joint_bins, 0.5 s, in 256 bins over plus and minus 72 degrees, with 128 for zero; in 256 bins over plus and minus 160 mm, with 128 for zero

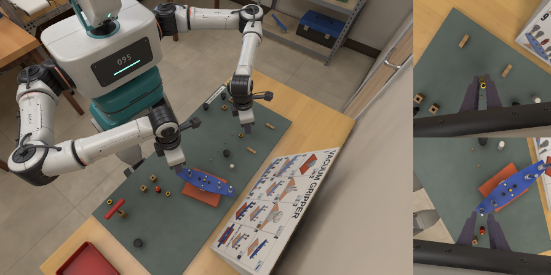R joints 97 22 -90 94 -83 92 2, 456 -61 137, 0 0 -100, 94 -35 0, 26. L joints 93 48 -97 104 -101 88 -70, 490 263 69, 13 17 -98, 80 -60 0, 14. Torso joints 337. Base. Camera 774 -197 863, -39 33 -86, 67 74 -2

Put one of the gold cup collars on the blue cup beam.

128 157 124 147 127 125 138 65 134 96 132 98 137 131 110 1 126 128 128 128
